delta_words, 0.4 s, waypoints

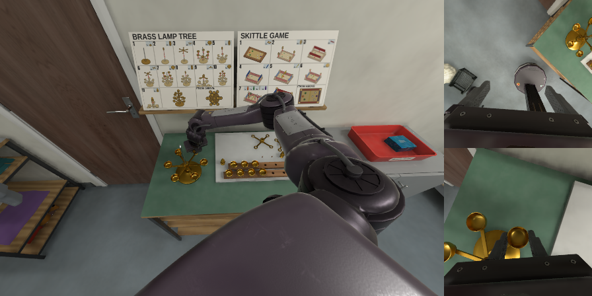R -148 642 525, -19 91 36, 89 0 46, 40. L -406 250 59, 0 100 0, 78 0 62, 110. Base. Head -39 50. Camera 752, 0 77 64, 100 0 0

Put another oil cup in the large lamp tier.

R down 13 tipaway 0 close 10 L right 0 B500500500
